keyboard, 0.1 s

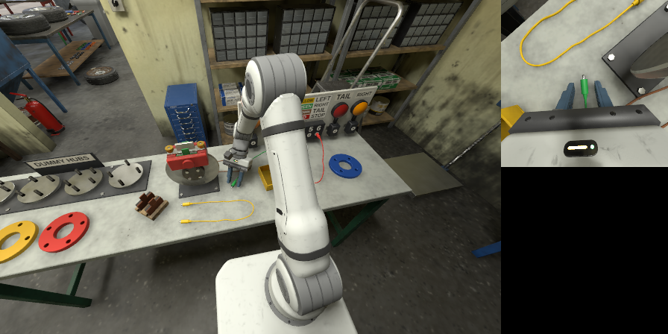R -70 639 471, -19 88 -43, -91 0 41, 38. Base. Head -10 49. Camera 654, 0 75 66, 100 0 0

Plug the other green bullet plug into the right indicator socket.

> x38
